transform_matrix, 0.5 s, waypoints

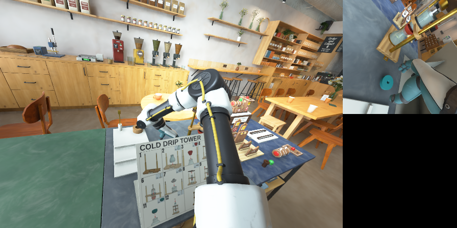R 365 -538 846, -17 17 -97, -71 -71 0, 77, tips 15 1 124, 24 93 125, 7 92 125, -10 40 66, -21 39 59. Base. Head -57 23. Camera 131 -83 1324, 42 -77 -47, -83 -54 14
matrix: 0.686 -0.706 -0.174 0.365 -0.685 -0.708 0.170 -0.538 -0.244 0.002 -0.970 0.846; gripper: 0.077; thumb: 0.015 0.001 0.124; index: 0.024 0.093 0.125; middle: 0.007 0.092 0.125; ring: -0.010 0.040 0.066; little: -0.021 0.039 0.059
base: 0.000 0.000 0.000
head: -1.000 0.398

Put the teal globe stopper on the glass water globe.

matrix: 0.661 -0.731 -0.171 0.362 -0.708 -0.682 0.181 -0.539 -0.249 0.002 -0.969 0.806; middle: 0.007 0.093 0.125; ring: -0.010 0.041 0.066
head: -0.998 0.399
